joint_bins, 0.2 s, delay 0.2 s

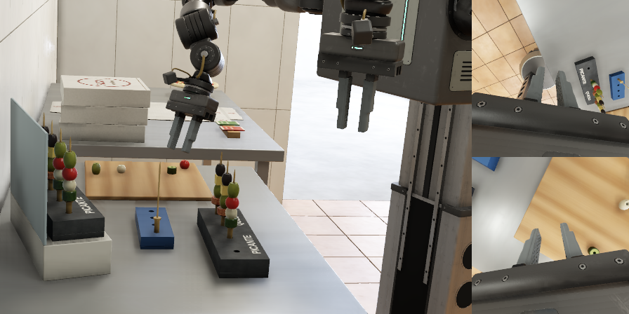R joints 88 75 -120 140 -46 -37 -63, 360 -355 106, 36 15 -92, 38 -93 -1, 33. L joints 132 43 -127 129 -66 19 -154, 421 299 299, 0 0 -100, 57 -82 0, 20. Torso joints 839. Camera 1108 1099 490, -51 -83 -24, -86 51 7

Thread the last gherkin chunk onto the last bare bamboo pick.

116 143 120 113 161 147 93 76 128 127 128 127 128 128 128 47 128
